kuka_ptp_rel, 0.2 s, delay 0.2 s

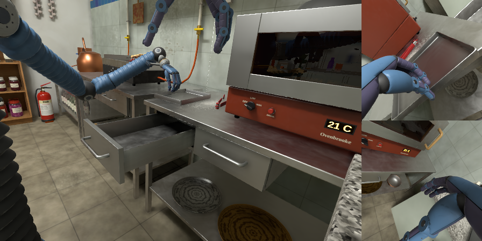R joints 112 18 -87 105 -113 91 -94, 694 126 997, 0 0 -100, 100 0 0, 116, tips 15 -27 139, 23 111 142, 6 111 142, -11 111 137. L joints 2 50 47 94 83 -92 -47, 497 824 771, 13 -8 -99, -87 47 -15, 14, tips 15 -28 144, 23 -58 142, 6 -56 142, -10 -56 137. Torso joints 226. Camera 774 -248 977, -17 92 -34, 97 21 7

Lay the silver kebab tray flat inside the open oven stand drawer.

L: PTP_REL {A1 -0.03, A2 -0.03, A3 0.00, A4 -0.10, A5 -0.01, A6 0.04, A7 -0.13}
L: GRIP(3.1)
L: SET_thumb({thumb_x 0.2, thumb_y 2.8, thumb_z 0.5})
L: SET_index({index_x 0.0, index_y 2.8, index_z 0.1})
L: SET_middle({middle_x 0.0, middle_y 3.2, middle_z 0.1})
L: SET_ring({ring_x 0.0, ring_y 3.2, ring_z 0.0})
